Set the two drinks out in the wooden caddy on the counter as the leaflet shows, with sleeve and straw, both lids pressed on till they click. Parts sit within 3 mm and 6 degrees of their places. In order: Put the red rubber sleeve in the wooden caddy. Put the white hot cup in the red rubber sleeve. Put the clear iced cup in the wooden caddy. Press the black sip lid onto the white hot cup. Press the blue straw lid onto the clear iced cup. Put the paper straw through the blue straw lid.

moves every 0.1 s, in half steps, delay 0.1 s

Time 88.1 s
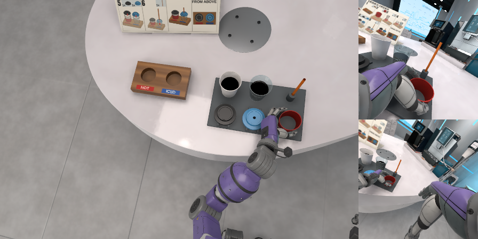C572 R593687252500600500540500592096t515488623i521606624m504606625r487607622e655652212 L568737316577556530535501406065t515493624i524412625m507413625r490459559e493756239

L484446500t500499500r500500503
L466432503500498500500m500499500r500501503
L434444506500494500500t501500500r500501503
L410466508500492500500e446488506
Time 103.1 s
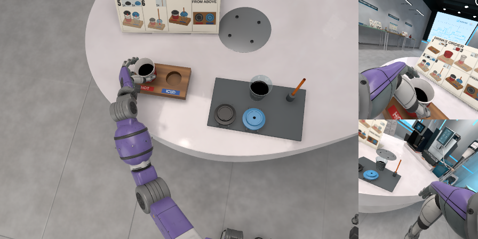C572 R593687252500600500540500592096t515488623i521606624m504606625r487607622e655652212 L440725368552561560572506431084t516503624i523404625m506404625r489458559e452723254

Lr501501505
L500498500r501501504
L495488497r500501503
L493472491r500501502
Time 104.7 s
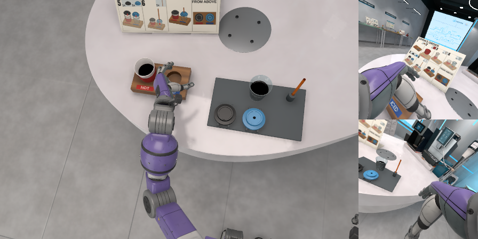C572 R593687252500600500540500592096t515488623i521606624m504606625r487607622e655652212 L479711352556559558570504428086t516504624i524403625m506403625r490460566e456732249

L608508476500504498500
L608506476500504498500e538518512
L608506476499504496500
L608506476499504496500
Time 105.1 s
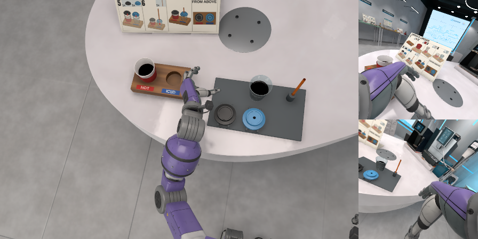C572 R593687252500600500540500592096t515488623i521606624m504606625r487607622e655652212 L504713346559558556568503427086t516504624i524403625m506403625r490460566e467738252

L608506476498504498500
L608506476498504498500
L602506478500504498500
L596508479500504498500e552508512
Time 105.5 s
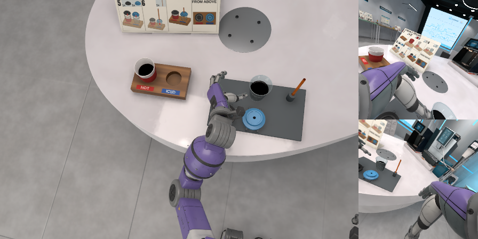C572 R593687252500600500540500592096t515488623i521606624m504606625r487607622e655652212 L526714341561558554566501425086t516504624i524403625m506403625r490460566e480741255

L568504484
L543502489
L521502495
hold
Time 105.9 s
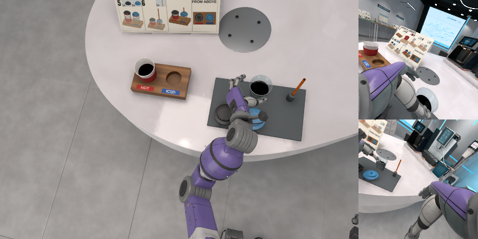C572 R593687252500600500540500592096t515488623i521606624m504606625r487607622e655652212 L537715338561558554566501425086t516504624i524403625m506403625r490460566e485742257

hold
hold
hold
L503506504
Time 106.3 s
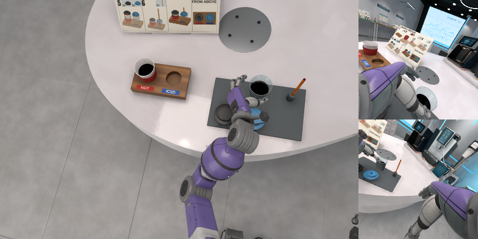C572 R593687252500600500540500592096t515488623i521606624m504606625r487607622e655652212 L537715338562558554565500424086t516504624i524403625m506403625r490460566e486742257

L507516509500502498500
L516530514
L521540517
L523544519
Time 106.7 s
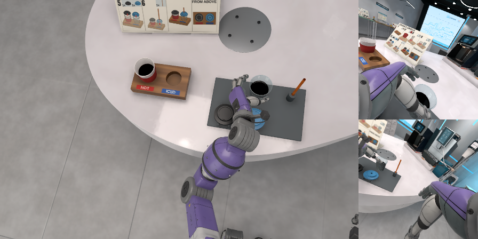C572 R593687252500600500540500592096t515488623i521606624m504606625r487607622e655652212 L539719340562557553565500424086t516504624i524403625m506403625r490460566e487743256

L521542519
L517532516500500500500
L512524510
hold
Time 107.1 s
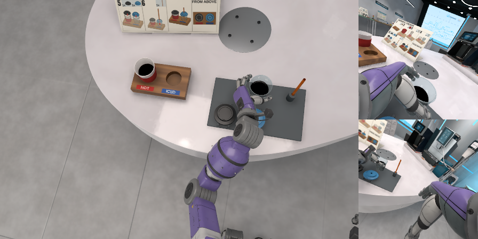C572 R593687252500600500540500592096t515488623i521606624m504606625r487607622e655652212 L544727344562558553565500424086t516504624i524403625m506403625r490460566e490745254

L502504500
hold
hold
Lt499496500i500504500m500503500
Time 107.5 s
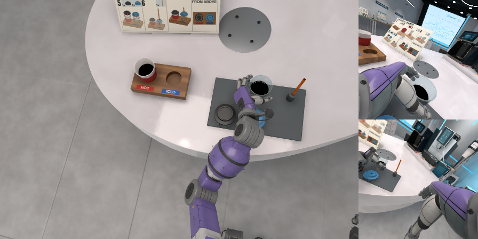C572 R593687252500600500540500592096t515488623i521606624m504606625r487607622e655652212 L544728344562557553565500424086t516504624i524403625m506403625r490460566e490746254

L500502500t499494500i500506500m500505500
L500500500t500494500i500506500
Lt500495500i500506500m500505500
Lt500495500i500506500m501505500
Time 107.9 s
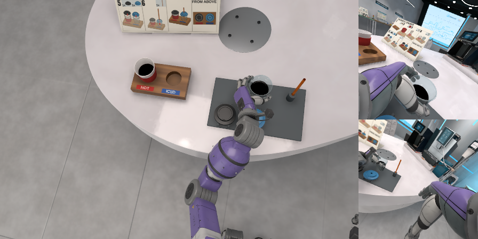C572 R593687252500600500540500592096t515488623i521606624m504606625r487607622e655652212 L544728344562557553565500424073t515498624i524410625m506408625r490460566e490746254

Lt500495500i500506500m501505500
Lt500495500i500501500m500505500
Lt500499500m500505500
Lm500505500
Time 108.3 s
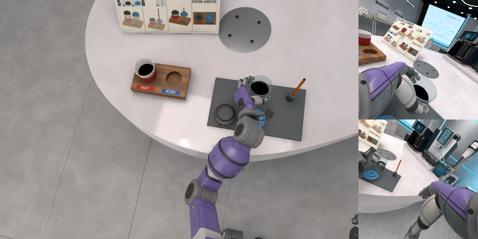C572 R593687252500600500540500592096t515488623i521606624m504606625r487607622e655652212 L544728344562557553565500424066t515494624i524412625m506414625r490460566e490746254

Lt500496500i500504500m500501500
Lt500488500i500507500m500503499r500500498
Lt501482499i499509500m500506499r500500497
L500496500t501482499m500507499r500500497
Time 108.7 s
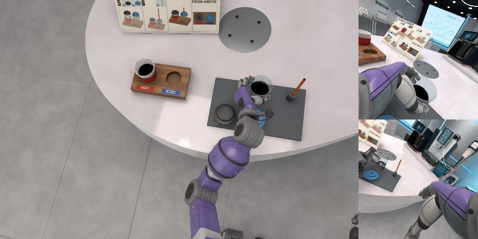C572 R593687252500600500540500592096t515488623i521606624m504606625r487607622e655652212 L544728344562557553565500424064t515493624i524413625m506415625r490460564e490746254

L500486500t501482499i499510500m500508499r500500497e495490509
L496470501m500509499r500500497
L483454505500496500500r500500497
L463448508500490500500r500500497
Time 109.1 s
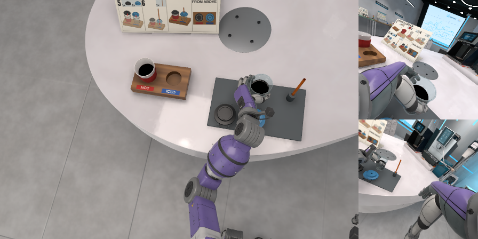C572 R593687252500600500540500592096t515488623i521606624m504606625r487607622e655652212 L543723345562557554566500425062t514492624i523414625m507416625r490460561e490743256

L433460512500482500500
L410478518500476500500t502483499r500499497
L396488522500472500500e464490499
L394490522500472500500e462488500
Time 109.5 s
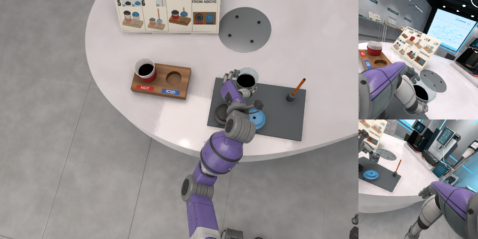C572 R593687252500600500540500592096t515488623i521606624m504606625r487607622e655652212 L525717349553557563577500436062t514492624i523414625m507416625r490459557e485740258

L396490522500472500500r500499499e466490501
L396492522500472500500e470490503
L394490522500472502500e472486502
L394490522500472502500t503483499r500499499e474484504
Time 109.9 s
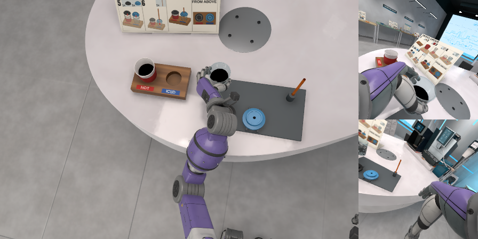C572 R593687252500600500540500592096t515488623i521606624m504606625r487607622e655652212 L506715353541557571587499450062t514492624i523414625m507416625r490458556e480739258

L396490524500470500500e477482506
L398490523500470500500e477480508
L398488522500472500500
L400492521500474500500
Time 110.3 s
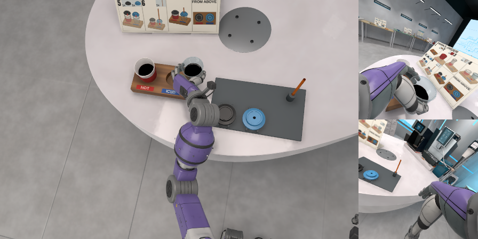C572 R593687252500600500540500592096t515488623i521606624m504606625r487607622e655652212 L483713358526558578595500469062t515492624i523414625m507416625r490457555e474735259

L420502518500478500500
L439512513500482502500
L465524507
L486528502500496500500
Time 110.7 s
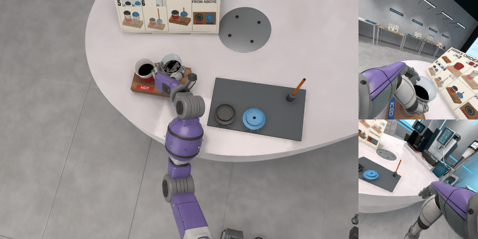C572 R593687252500600500540500592096t515488623i521606624m504606625r487607622e655652212 L466715362514558580599500483062t515492624i523414625m507416625r490457555e471732260

L498520500
hold
hold
hold
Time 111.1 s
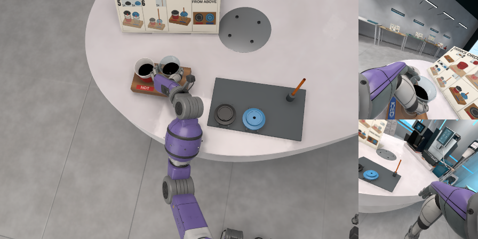C572 R593687252500600500540500592096t515488623i521606624m504606625r487607622e655652212 L466718362514558580599500484062t515492624i523414625m507416625r490457555e471734259

hold
hold
hold
hold
